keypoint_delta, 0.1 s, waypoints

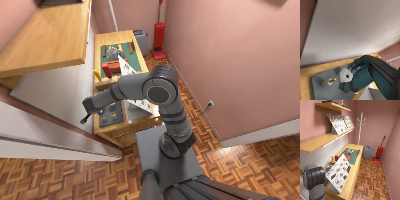R -319 553 270, 1 100 0, -71 0 71, 39, tips 13 12 105, 17 64 105, 4 64 105. Base. Head -15 58. Camera 715, 0 85 53, 100 0 0

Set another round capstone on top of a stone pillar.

R492536492490501510510501489t501514498i500493499m501495499 B500500500 E501498
